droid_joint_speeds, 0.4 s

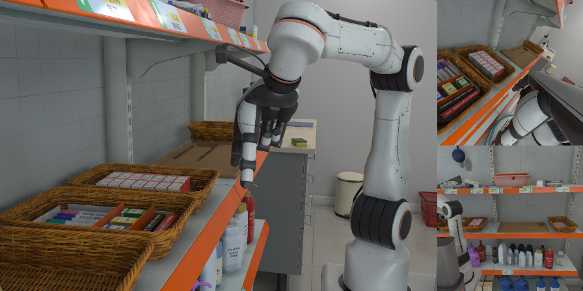R joints -60 -9 97 -88 140 76, 361 238 151, 17 6 -98, 31 -95 -1, 100, tips 21 -16 175, 21 148 176, 9 62 105, -14 57 94, -30 55 84. Torso joints 404. Base. Camera 217 1053 357, 22 -96 -19, -97 -23 1

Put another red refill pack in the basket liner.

done
